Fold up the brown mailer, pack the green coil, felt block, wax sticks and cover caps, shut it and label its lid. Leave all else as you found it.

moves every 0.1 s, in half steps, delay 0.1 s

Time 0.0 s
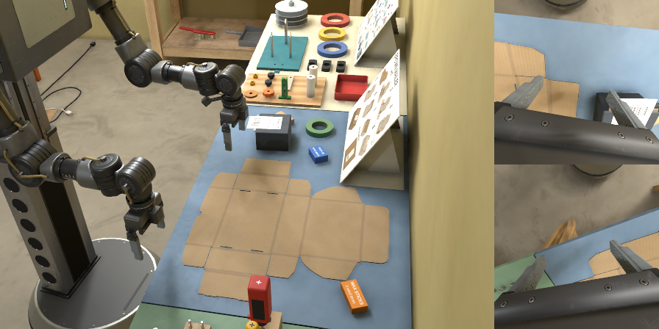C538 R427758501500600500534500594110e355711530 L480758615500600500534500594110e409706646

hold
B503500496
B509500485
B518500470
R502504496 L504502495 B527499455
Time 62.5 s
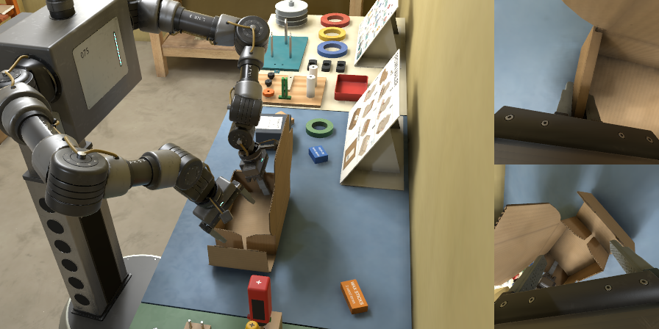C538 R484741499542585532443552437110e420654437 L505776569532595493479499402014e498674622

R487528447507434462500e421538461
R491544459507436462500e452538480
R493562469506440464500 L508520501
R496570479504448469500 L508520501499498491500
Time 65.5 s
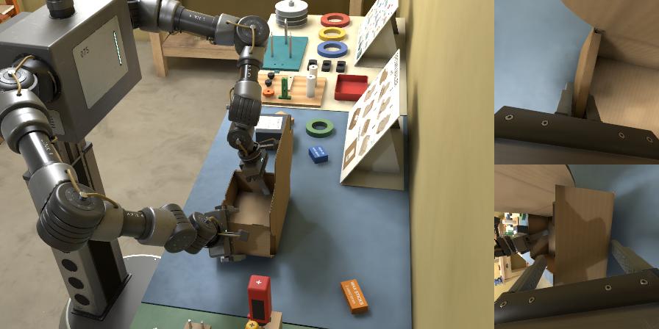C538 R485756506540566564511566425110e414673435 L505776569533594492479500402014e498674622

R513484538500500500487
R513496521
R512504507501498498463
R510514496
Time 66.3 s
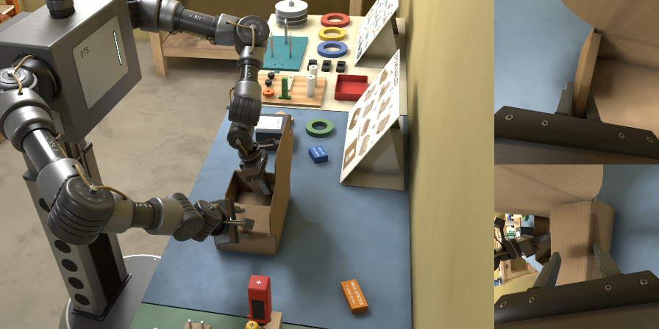C538 R488755512541569560509562422055e420671439 L505776569533594492479500402014e498674622

R517514505459516509500
R519514501459516509500
R520516499460516507500e565468553
R520516499462516508500e570470566
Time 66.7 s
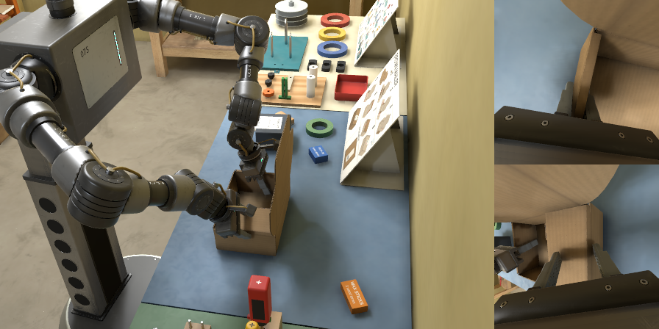C538 R491758513541584536497541409055e431666447 L505776569533594492479500402014e498674622

R517518501460516507500
R515522500460516507500
R512526498460516507496
R509534495466514508500
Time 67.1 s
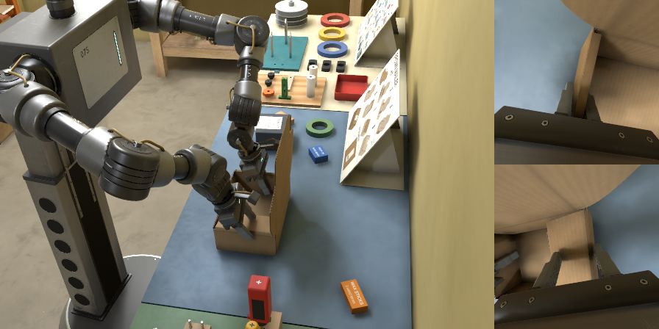C538 R493761513540591510486517402055e444662462 L505776569533594492479500402014e498674622

R506538492472512506484
R502544486
R502544486493502501482
R499540480
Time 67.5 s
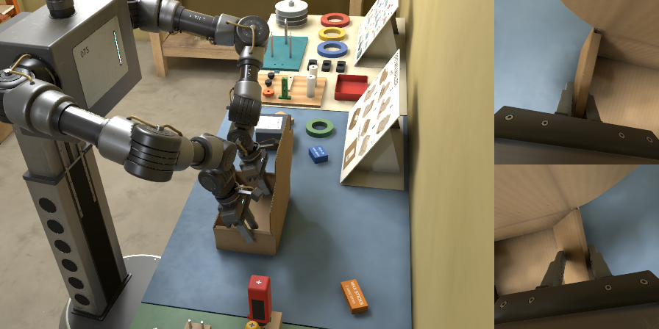C538 R494767511537593493480501402034e448666470 L505776569533594492479499402014e498674622

R500534485499500502490
R500528489499500502490
R502524494500500500490
R503522499
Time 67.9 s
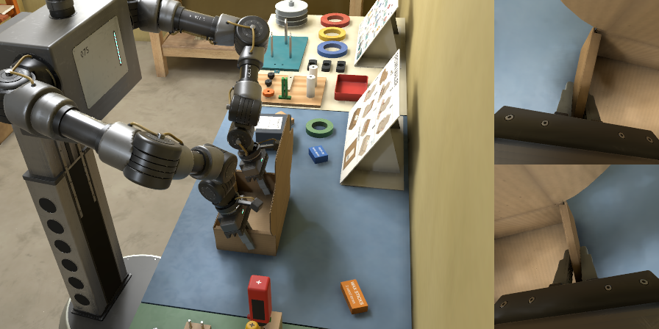C538 R493772508536593492480500402014e448669469 L505776569533594492479499402014e498674622

R503524503502500501500
R503530503
R503532503
R503534503
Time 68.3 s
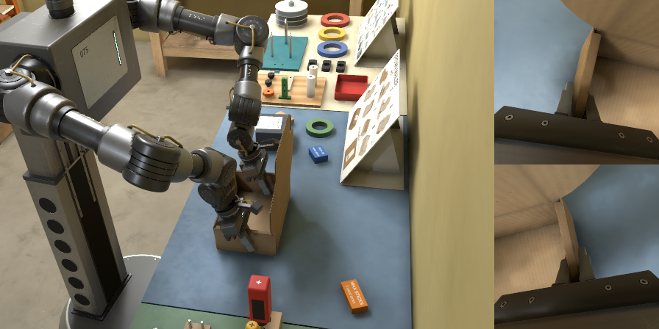C538 R493774508537593492479500402009e447671469 L505776569533594492479500402014e498674622

R503536503e501520509
R504538502502500501503e501520509
R504538502
R506538502502500496497
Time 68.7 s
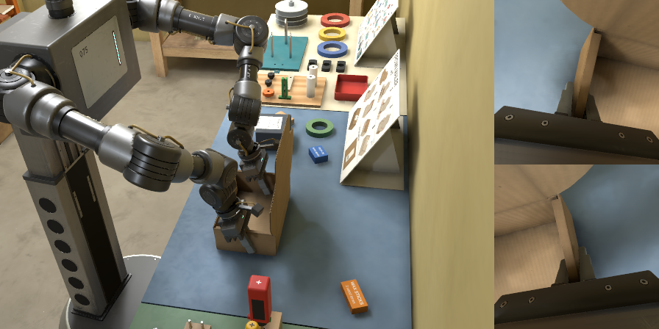C538 R493775508535593492479500402010e448671470 L505776569533594492479499402014e498674622

R506540500500500496497
hold
hold
hold
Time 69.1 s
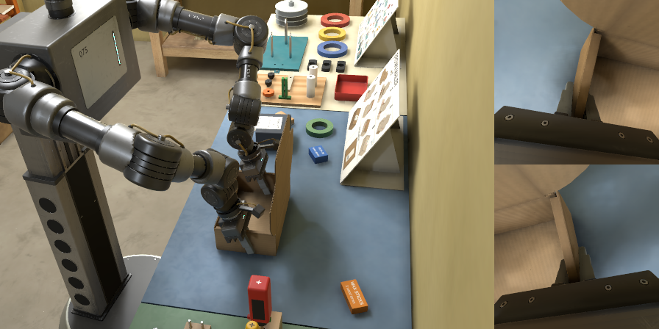C538 R492776508533594493479500402010e448671471 L505776569533594492479499402014e498674622

R510536502499500491497
R510536502500500489507
hold
hold
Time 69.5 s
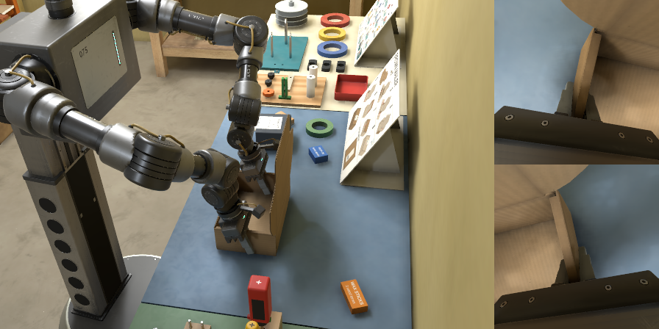C538 R492776508532595493479500402009e448671471 L505776569533594492479500402014e498674622

R511536500498500488515 L508520501499500491510
hold
R511534500
hold
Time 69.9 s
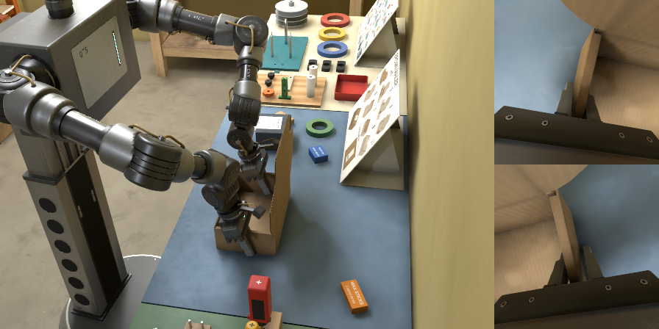C538 R492776508531595494480500402024e448671471 L505776569533594492479500402024e498674622

R511524500 L506512500
R512478498 L506474500
R512422498496500488500 L506426500
R509370495496498488500e498404469 L506384500498500495500
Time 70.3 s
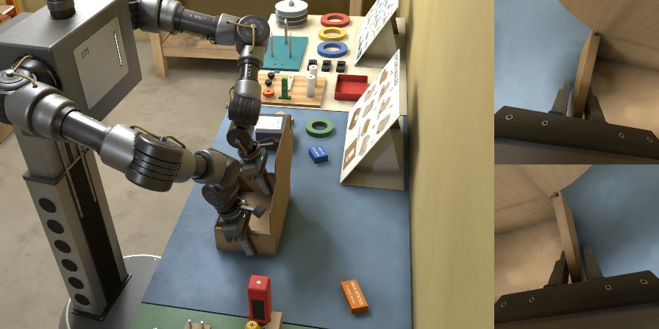C538 R494771508533594494480501402024e448667469 L506770569535593493479500402024e499671623

R493356484498494490540e488392461 L496374509500500500536
R474394442499490491540e459416427 L481398540502500510500
R462440398499484493540 L472432573505500519500
R457486363500482494540 L464474602506500526500
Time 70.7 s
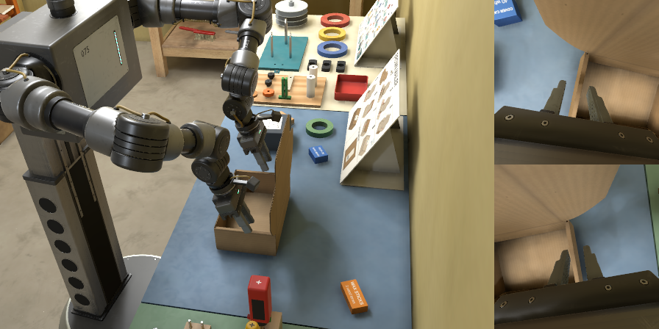C538 R491751502538592495484501401024e445652462 L504751574532595493479499402045e501658626

R469500360500480494540 L462494612506500526500
R502508364500480494540 L458502623507500529500e496488615
R545506380499480493540 L458498628507500529500e488486618
R595506416499480493540 L465490626506500528500e479484619
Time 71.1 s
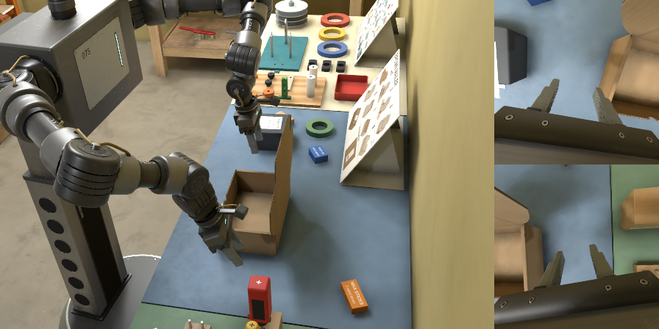C538 R487750476542591500498501400051e424651440 L497749595515599497479500402060e502654646

R628510451500480494540 L475488619505500526500e472482614
R648522483500480494540 L486492581503500519500e478488573
R649530496501482492529 Le490496530
R635542508499482491500 L498500504
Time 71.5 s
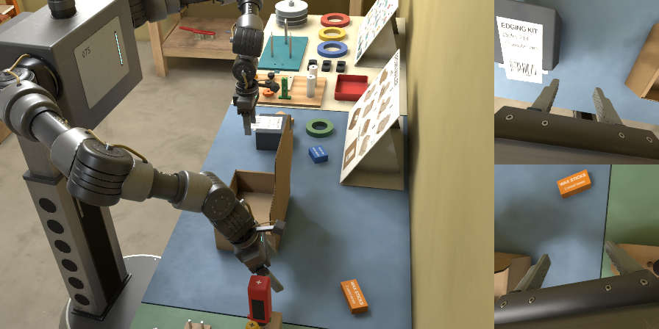C538 R515753467546588507512501401110e433657447 L493747614501600499479499402060e497650668

R625550513500484494500
R589538515500488496500
R545518512
hold
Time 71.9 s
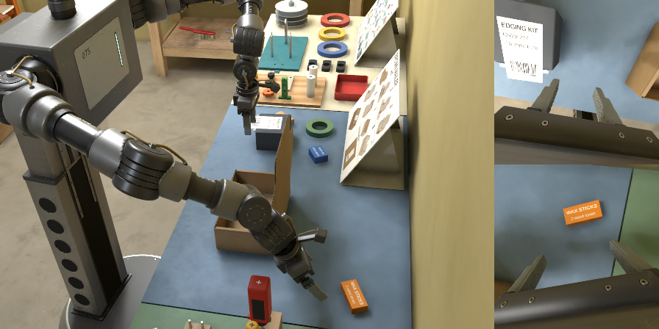C538 R533761468548587511521501402110e444668463 L493747614500600500479500402060e497650668

hold
hold
R500502500
hold
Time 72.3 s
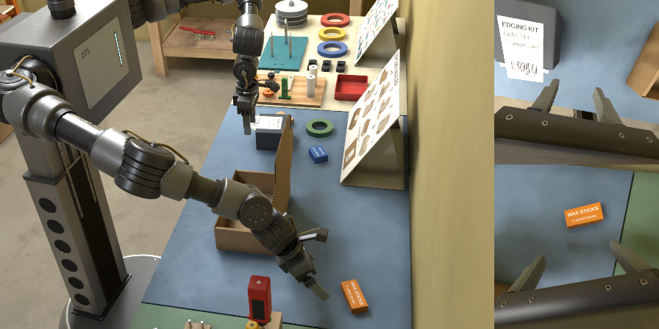C538 R532760468548587511521500402110e444668463 L492747614500600500479500402060e497650668

R498500504 L500500504
R497498503 L500500504
hold
R497500501
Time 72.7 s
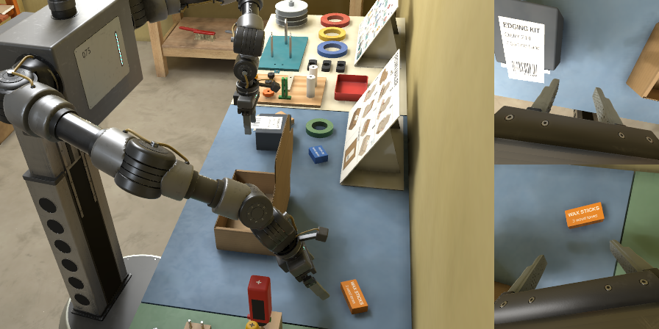C538 R532760468548587510520500402110e444668463 L493747615500600500479500402060e497650668

hold
hold
B502500500
B512500500
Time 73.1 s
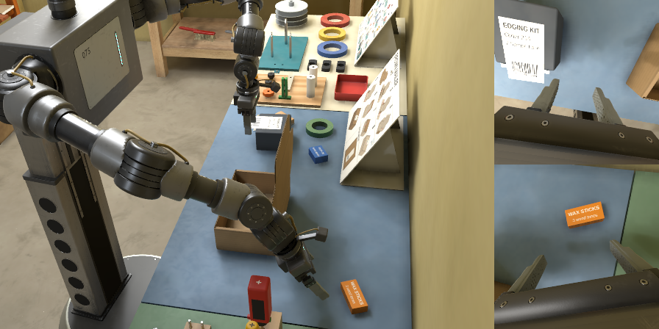C538 R532760469548587510520500402110e444668463 L493747614500600500479500402060e497650668

B527500500
B540500500
B546500500
B544500500
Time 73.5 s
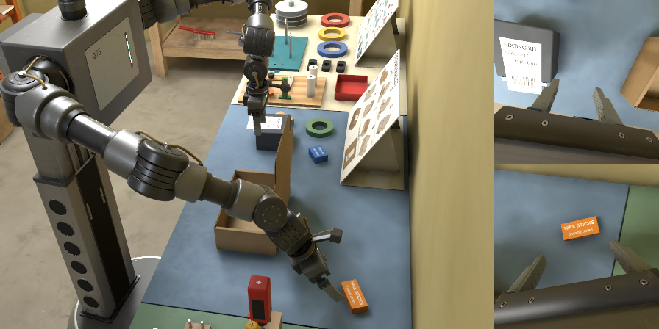C538 R546760464548587510520500402110e457668458 L506747610500600500479500402060e511650664

B532500500
B515500500
hold
hold
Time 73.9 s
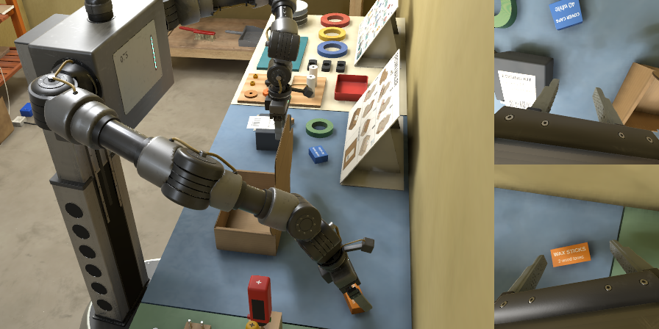C538 R556762461547587511521501402110e465668455 L516748607499600500479500402060e519650661

hold
hold
hold
hold
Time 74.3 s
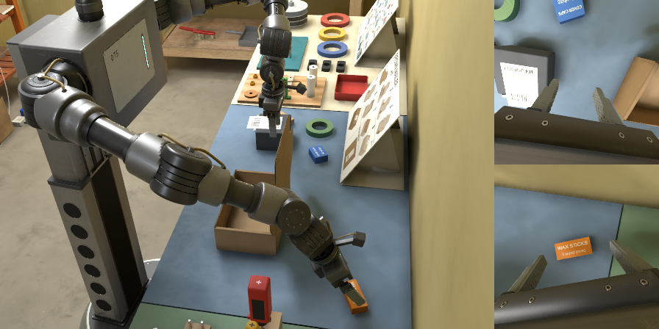C538 R552759462549587510521500402110e465668455 L513747608501600500479500402060e518650661

hold
hold
hold
hold
